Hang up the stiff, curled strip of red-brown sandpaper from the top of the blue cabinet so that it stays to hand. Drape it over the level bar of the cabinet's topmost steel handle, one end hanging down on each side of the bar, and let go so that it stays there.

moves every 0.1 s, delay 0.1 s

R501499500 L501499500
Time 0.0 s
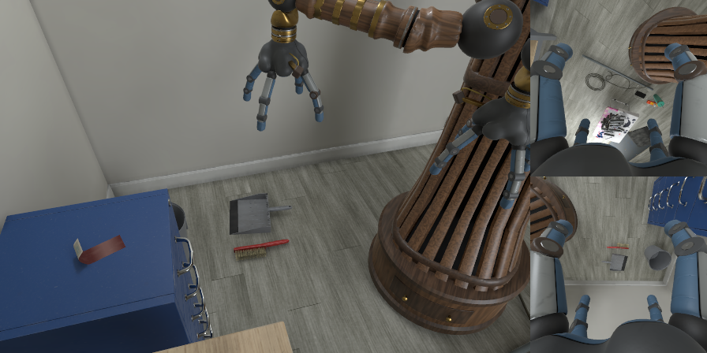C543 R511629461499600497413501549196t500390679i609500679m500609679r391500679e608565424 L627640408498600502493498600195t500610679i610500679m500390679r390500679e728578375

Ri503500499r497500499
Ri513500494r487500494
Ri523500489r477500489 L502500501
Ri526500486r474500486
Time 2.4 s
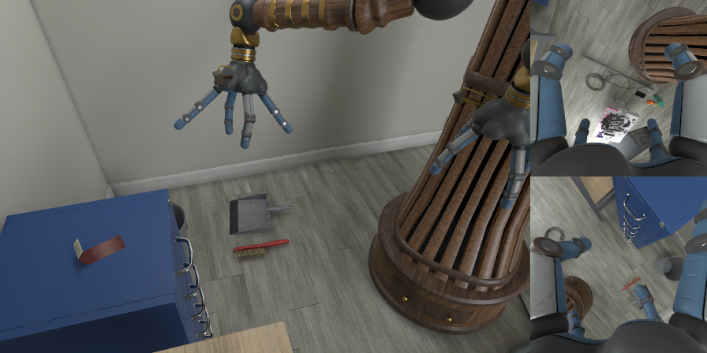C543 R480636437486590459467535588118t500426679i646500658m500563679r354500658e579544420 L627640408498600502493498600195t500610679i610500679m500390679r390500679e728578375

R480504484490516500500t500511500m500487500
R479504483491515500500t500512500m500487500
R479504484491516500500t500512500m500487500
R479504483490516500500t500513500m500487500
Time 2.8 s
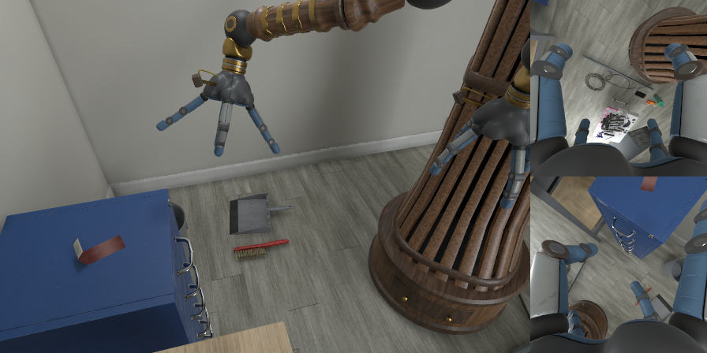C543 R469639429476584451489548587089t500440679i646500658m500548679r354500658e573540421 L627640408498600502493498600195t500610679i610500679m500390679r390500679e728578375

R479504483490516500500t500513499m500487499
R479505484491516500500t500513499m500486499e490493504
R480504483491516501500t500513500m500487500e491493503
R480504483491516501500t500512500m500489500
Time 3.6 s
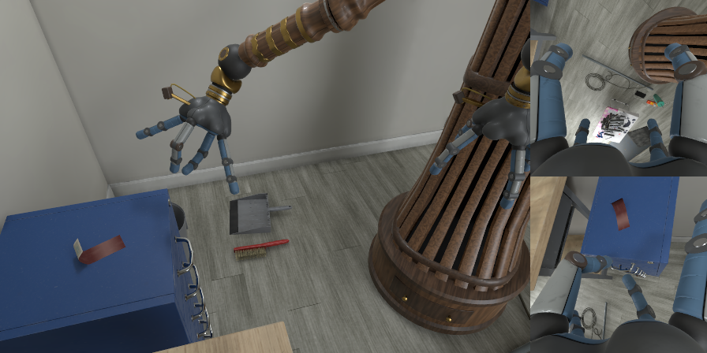C543 R448643413451569446529571564032t500472679i646500658m500524679r354500658e565535425 L627640408498600502493498600195t500610679i610500679m500390679r390500679e728578375

R480504482491516500500t500502500i499500500m500499500r501500500
R481504483491516500500t500504498m500496498
R482504485492515500500t500512495i501500500m500487492r499500500
R486503487493512500500t500500501i505500495m500504502r495500495
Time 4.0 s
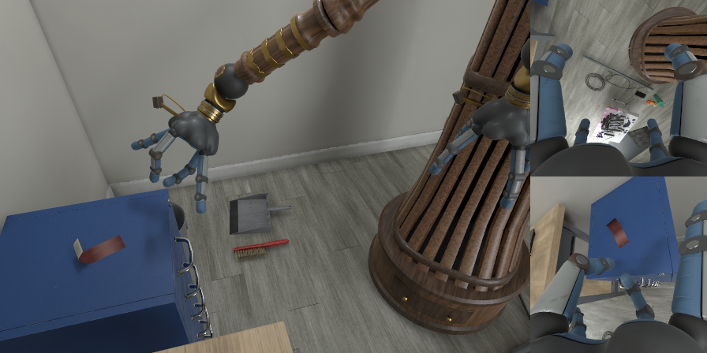C543 R438646405439562450544578544020t500478677i640500663m500518676r360500663e561535428 L627640408498600502493498600195t500610679i610500679m500390679r390500679e728578375

R490502490495509501500t500499501i504500496m500500501r496500496
R495501495497505501500t500495504i504500496m500511506r496500496
R500499498499502500500
hold
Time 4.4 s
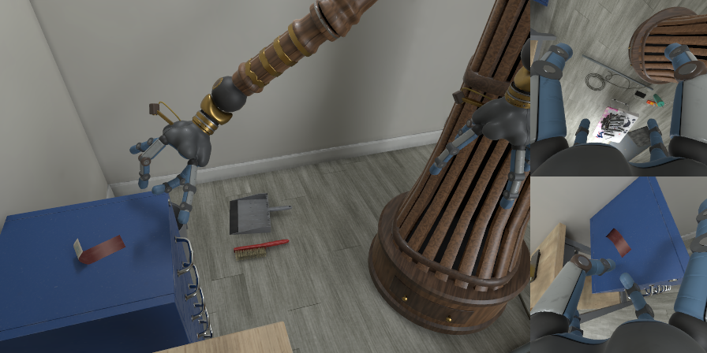C543 R433647402434559453548581534022t500478678i645500658m500519678r355500658e559537432 L627640408498600502493498600195t500610679i610500679m500390679r390500679e728578375

hold
R502499501m500501500
hold
hold
R503497501
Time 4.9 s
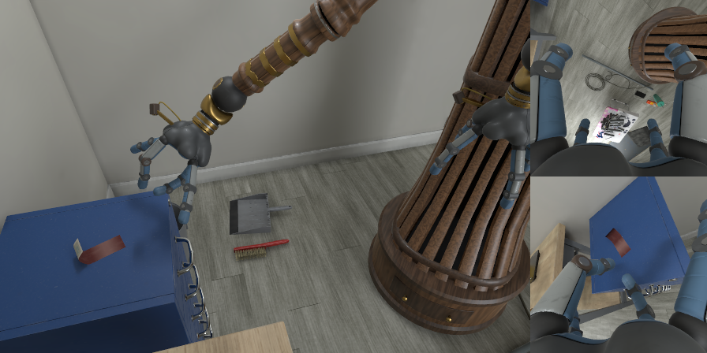C543 R433647402434559454548581534026t500477679i646500657m500523679r354500657e559537432 L627640408498600502493498600195t500610679i610500679m500390679r390500679e728578375

hold
hold
hold
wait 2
L501501500
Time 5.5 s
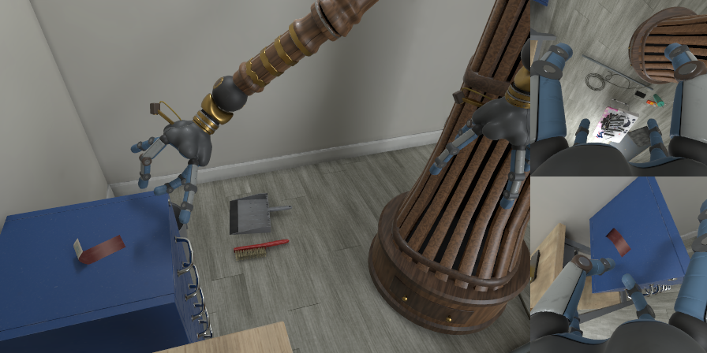C543 R434647402434559454548581534026t500477679i646500657m500523679r354500657e560537431 L627640408498600502493498600195t500610679i610500679m500390679r390500679e728578375

Re497500501 L501503500e498503499
L502504501e498505499
L502504500e499506499
R502497500 L501505500e499506500
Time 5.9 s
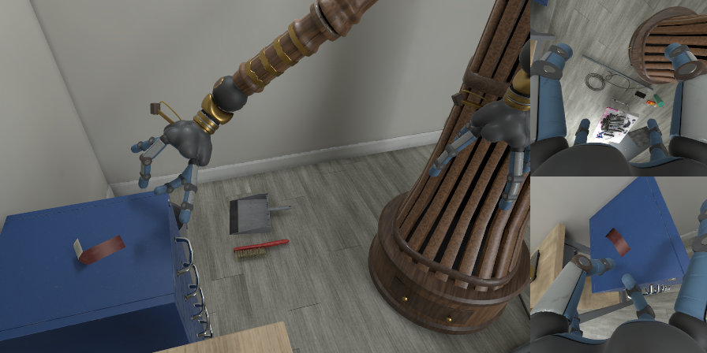C543 R434647402434559453548581534026t500477679i646500657m500523679r354500657e559536430 L627641408498600502493498600195t500610679i610500679m500390679r390500679e728580375

Re499503498 L501507500e498507500
Re499504497 L501508501e499508500
Re499504496 L502509501e499510499
R501497500e499504496 L502510501e499511499
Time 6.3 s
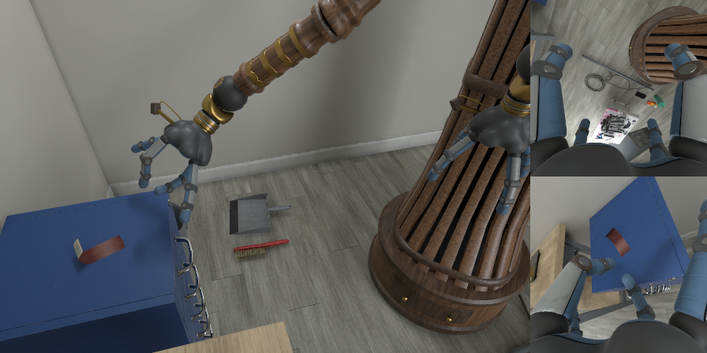C543 R434647402434559454548581534026t500477679i646500657m500523679r354500657e560537428 L627645408498600502493498600195t500610679i610500679m500390679r390500679e728583375

Re500505495 L501511500e499512499
Re500505495 L501512500e499513500
Re500505495 L501513500e499514500
Re500505495 L502514500e499514499
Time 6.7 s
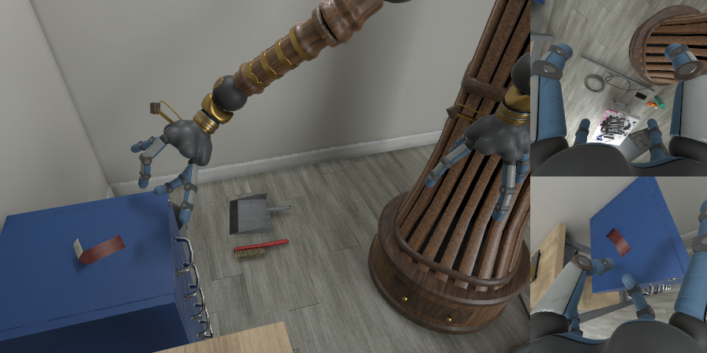C543 R434646402434559453548581534026t500477679i646500657m500523679r354500657e561538424 L627650408498600502493498600195t500610679i610500679m500390679r390500679e728588375

Re500506494 L502515501e499516499
Re500506494 L501516500e499517499
Re500506494 L501517500e498517499
Re500506494 L501518500e499518499
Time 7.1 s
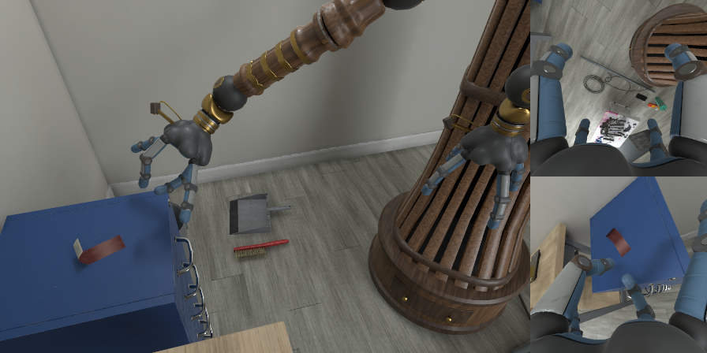C543 R434646402434559453548581534026t500477679i646500657m500523679r354500657e561540421 L627658408498600502493498600195t500610679i610500679m500390679r390500679e728595375

Re500506494 L501518501e499519500
Re500506494 L501519501e499520500
Re501507494 L502519500e499520500
Re501507495 L502520500e499520500
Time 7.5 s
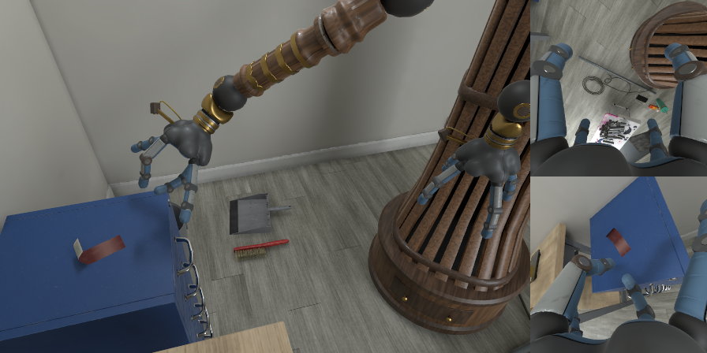C543 R434646402434559453548581534026t500477679i646500657m500523679r354500657e562542417 L627666408498600502493498600195t500610679i610500679m500390679r390500679e728604375

Re500506495 L501521500e499519500
Re500506496 L501521501e499519500
Re500507496 L501521501e500519500
Re501507496 L501522500e500520500
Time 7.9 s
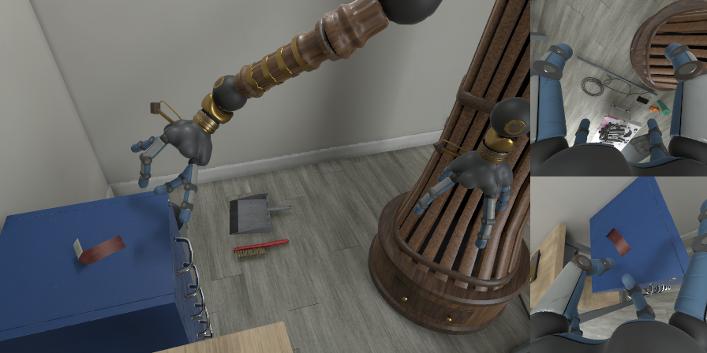C543 R434646402434559454548581534026t500477679i646500657m500523679r354500657e563544414 L627676408498600502493498600195t500610679i610500679m500390679r390500679e728613375

Re501507496 L501521500e500520500
Re500507497 L502519500e499520500
Re500506497 L501519500e499520499
Re500507497 L501520501e499520499
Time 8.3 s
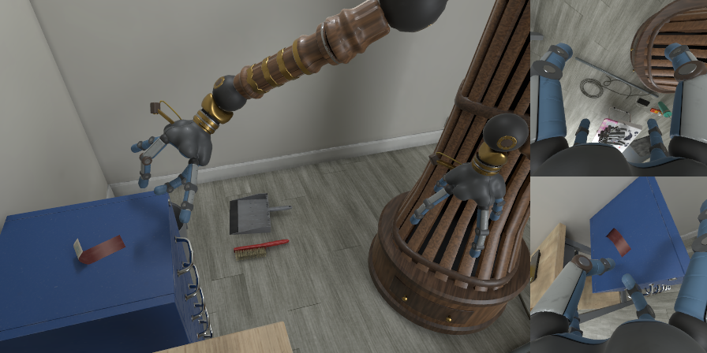C543 R434646402434559453548581534026t500477679i646500657m500523679r354500657e564546412 L627685408498600502493498600195t500610679i610500679m500390679r390500679e728622376

Re501507497 L501519501e499520500
Re501507497 L501519500e499520500
Re501507498 L501520500e499520500
Re501507498 L501519500e499520499
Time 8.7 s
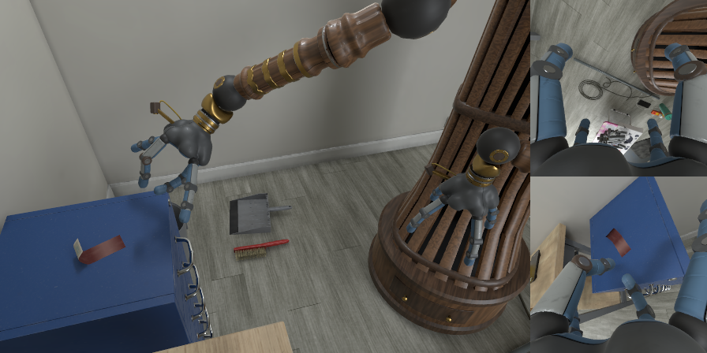C543 R434646402434559454548581534026t500477679i646500657m500523679r354500657e565548410 L627695408498600502493498600195t500610679i610500679m500390679r390500679e728631376

Re501507498 L501519500e499520499
Re501507499 L501520500e499520499
Re501506499 L501520501e499520500
Re501507499 L501519501e500520500
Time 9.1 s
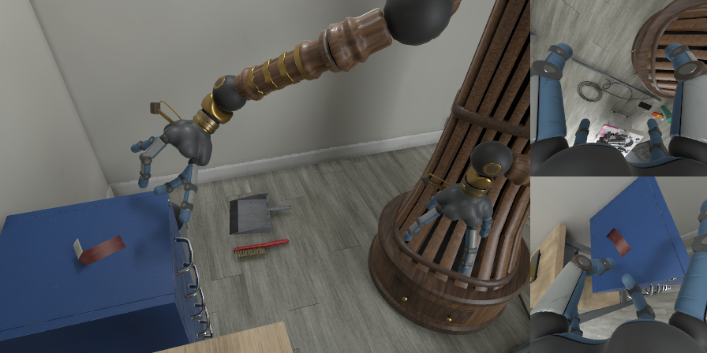C543 R434646402434559454548581534026t500477679i646500657m500523679r354500657e566550408 L627704408498600502493498600195t500610679i610500679m500390679r390500679e728640376

Re501507499 L501519500e500520500
Re501507499 L502519500e500520500
Re501507499 L501519500e499520499
Re501508500 L501519500e499520499
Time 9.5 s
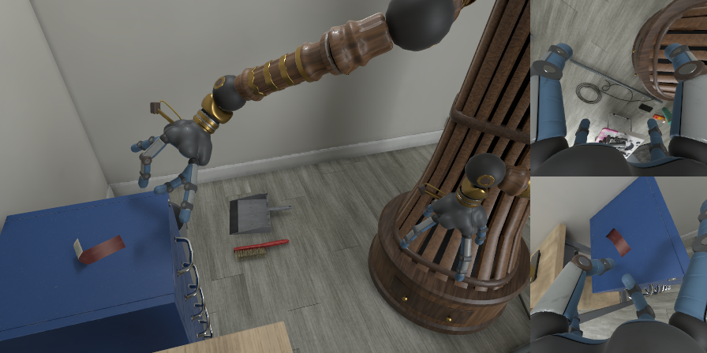C543 R434646402434559454548581534026t500477679i646500657m500523679r354500657e567553408 L627712408498600502493498600195t500610679i610500679m500390679r390500679e728649376

Re501508500 L501519500e499520499
Re501508500 L501518501e499520499
Re501507500 L501518501e499520499
Re501507501 L501517500e499520499
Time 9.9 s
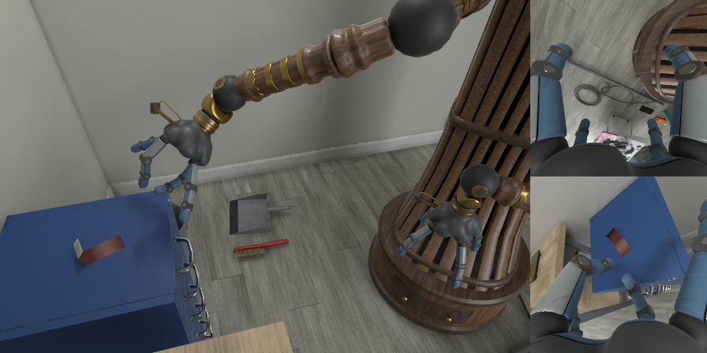C543 R434646402434559453548581534026t500477679i646500657m500523679r354500657e568555407 L627721408498600502493498600195t500610679i610500679m500390679r390500679e728658375

Re501508501 L501516500e499520499
R501499500e501508501 L501516500e499518500
Re501507501 L501515500e499515500
Re501506501 L501514500e499513500
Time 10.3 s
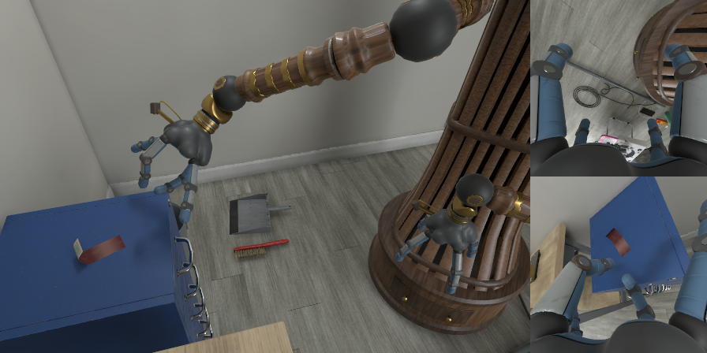C543 R434646402434559453548581534026t500477679i646500657m500523679r354500657e569557407 L627728408498600502493498600195t500610679i610500679m500390679r390500679e728666375

Re501506501 L501513501e499513500
Re501506501 L501512501e499512500
Re501506501 L501510500e499511500
Re500506501 L501509500e500510500
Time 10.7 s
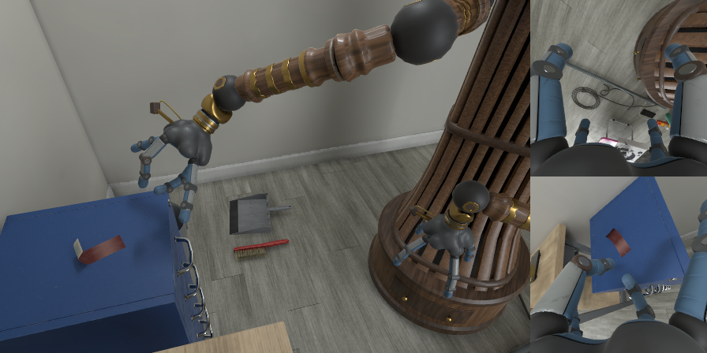C543 R434646402434559454548581534026t500477679i646500657m500523679r354500657e570559407 L627734408498600502493498600195t500610679i610500679m500390679r390500679e728672375

Re500506501 L501508500e500509500
R502499500 L501508500e499507500
L501507500e499506499
L501505500e499505500
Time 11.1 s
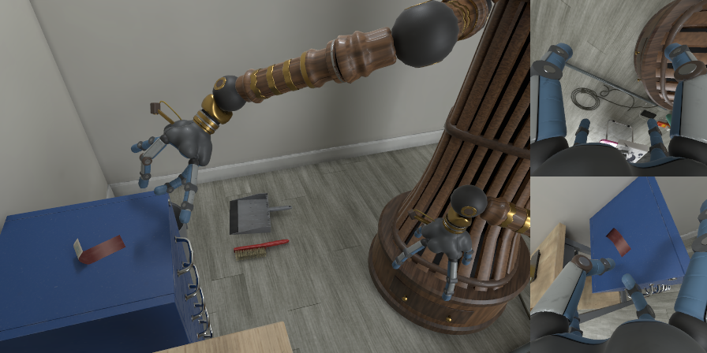C543 R434646402434559454548581534026t500477679i646500657m500523679r354500657e571560407 L627738408498600502493498600195t500610679i610500679m500390679r390500679e728676375

L501503501e499504500
R501499501 L501502501e499503500
L501502500
hold
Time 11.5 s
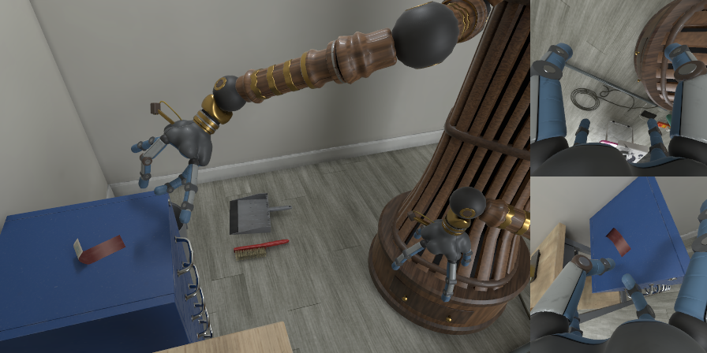C543 R434646402434559454548581534026t500477679i646500657m500523679r354500657e571561408 L627739408498600502493498600195t500610679i610500679m500390679r390500679e728678375

hold
hold
R501498500 L500501500
Re499503501 L500503500e499504500
Re500504501 L501506501e499508500
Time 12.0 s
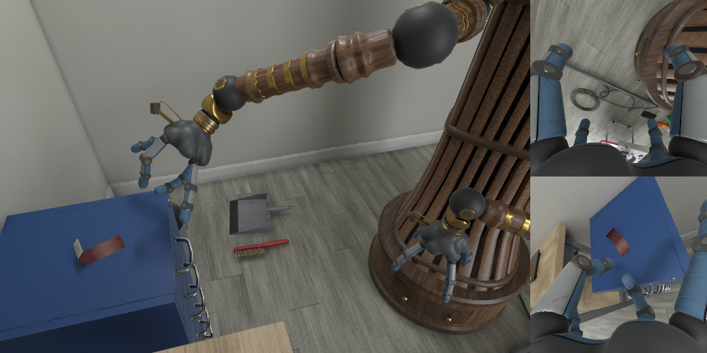C543 R434646402434559454548581534026t500477679i646500657m500523679r354500657e571561408 L627740408498600502493498600195t500610679i610500679m500390679r390500679e728678375

Re501505501 L501510501e500511499
Re501506501 L501512500e500512499
Re501507501 L501515500e500515500
Re502508502 L501517500e499518500
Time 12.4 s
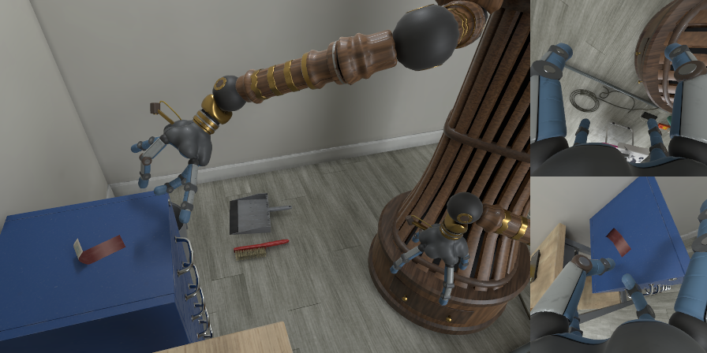C543 R434646402434559454548581534026t500477679i646500657m500523679r354500657e572562408 L627745408498600502493498600195t500610679i610500679m500390679r390500679e728683375

Re502509502 L501518500e499519500
Re502509502 L501519500e499519500
Re502509502 L501519500e500519500
Re502509503 L501519500e500520500
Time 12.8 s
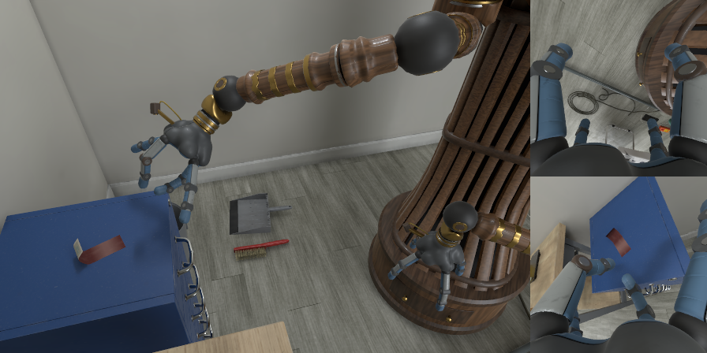C543 R434646402434559454548581534026t500477679i646500657m500523679r354500657e574565409 L627754408498600502493498600195t500610679i610500679m500390679r390500679e728691375

Re502509503 L500519501e499520500
Re502510503 L500518501e499520499
Re502509502 L501516500e499517499
Re501509502 L501513500e500514500
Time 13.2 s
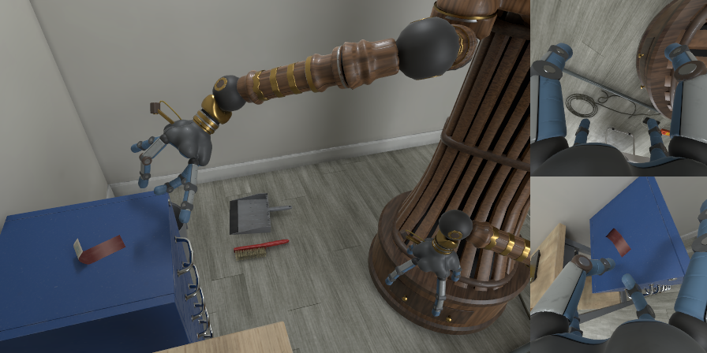C543 R434646402434559454548581534026t500477679i646500657m500523679r354500657e575568410 L627762408498600502493498600195t500610679i610500679m500390679r390500679e727700375

R501498500e501507501 L501511500e500511500
Re500507501 L501509500e500509500
L501505500e499506500
hold
